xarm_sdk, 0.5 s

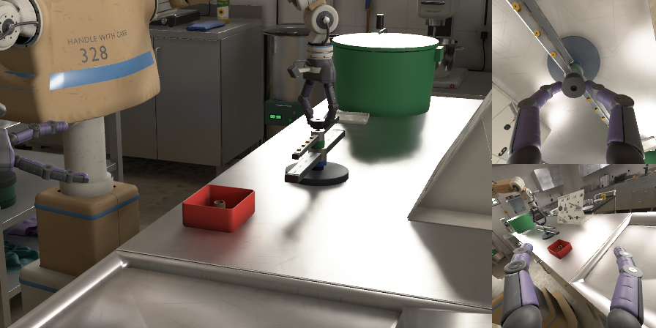R 371 -462 223, 56 82 -14, 75 -57 -34, 126, tips 0 -74 146, 0 74 147. L 487 254 135, 0 0 -100, -92 39 0, 31, tips 0 24 145, 0 -24 146. Base. Camera 1250 -1435 585, -47 83 -29, 87 49 0
right.set_servo_cartesian([371.2, -462.2, 223.1, -112.2, -68.4, -13.5])
right.set_gripper_position(850)
right.move_thumb(0.0, -74.4, 146.1)
right.move_index(0.0, 73.6, 146.7)
left.set_servo_cartesian([487.2, 253.8, 134.5, 179.8, 0.1, -112.7])
left.set_gripper_position(208)
left.move_thumb(0.0, 23.7, 145.4)
left.move_index(0.0, -23.8, 145.7)
base.move(0.0, 0.0, 0.0)

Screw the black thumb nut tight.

right.set_servo_cartesian([371.3, -462.3, 223.1, -112.3, -68.4, -13.4])
left.set_servo_cartesian([486.9, 253.4, 134.4, 179.9, 0.2, -157.8])
left.set_gripper_position(107)
left.move_thumb(0.0, 3.6, 137.6)
left.move_index(0.0, 6.1, 133.1)
base.move(0.0, -0.1, 0.0)
